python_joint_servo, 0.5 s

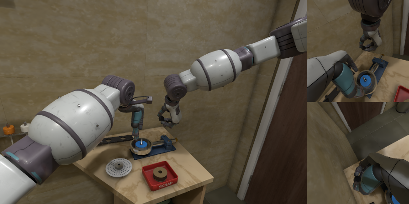R joints 94 55 -116 106 51 -64 -133, 691 -342 115, 81 6 -58, -50 -43 -75, 18, tips 22 39 153, 34 77 154, 9 78 154. L joints 49 18 -56 101 36 -69 22, 618 -153 126, -5 -12 -99, -75 66 -4, 38, tips 21 -18 153, 21 -98 155, 9 -55 85. Torso joints 560. Base. Camera 98 157 476, 76 -56 -33, -57 -82 6
right.servo_j([1.641, 0.957, -2.016, 1.859, 0.889, -1.118, -2.321])
right.gripper.move(0.018)
right.move_thumb(0.022, 0.039, 0.153)
right.move_index(0.034, 0.077, 0.154)
right.move_middle(0.009, 0.078, 0.154)
left.servo_j([0.849, 0.307, -0.973, 1.764, 0.631, -1.197, 0.384])
left.gripper.move(0.038)
left.move_thumb(0.021, -0.018, 0.153)
left.move_index(0.021, -0.098, 0.155)
left.move_middle(0.009, -0.055, 0.085)
torso.move(0.560)
base.move(0.000, 0.000, 0.000)

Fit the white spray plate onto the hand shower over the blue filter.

right.servo_j([1.642, 0.957, -2.016, 1.860, 0.888, -1.120, -2.321])
right.gripper.move(0.003)
right.move_thumb(0.023, 0.052, 0.149)
right.move_index(0.032, 0.070, 0.152)
right.move_middle(0.009, 0.070, 0.151)
left.servo_j([0.668, 0.449, -0.785, 1.843, 0.819, -1.014, 0.455])
left.gripper.move(0.037)
left.move_middle(0.009, -0.055, 0.092)
